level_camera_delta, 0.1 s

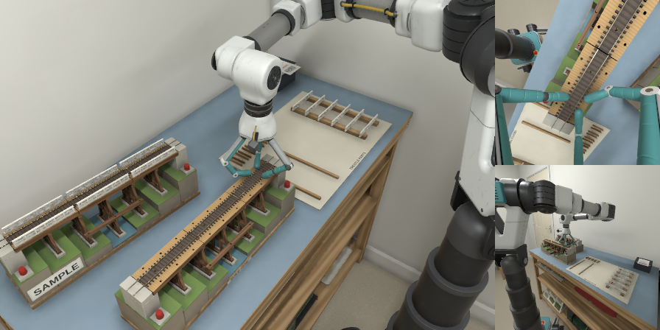R 24 690 738, 0 100 0, -80 0 61, 27, tips 0 -23 166, 15 11 165, -14 11 165. Base. Camera 817, 0 66 75, 100 0 0

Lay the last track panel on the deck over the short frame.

R500500500500500500485t500505498i499497499m501497499 B500500500
